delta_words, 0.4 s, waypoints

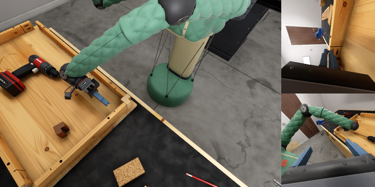R -235 320 822, 46 36 -81, -89 18 -42, 110. L -132 591 307, 78 26 -57, -11 95 29, 7. Camera 689, 3 86 52, 100 -3 0

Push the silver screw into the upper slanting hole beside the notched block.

R right 1 tipaway 0 L right 1 near 1 tipnear 2 tipleft 1 close 6
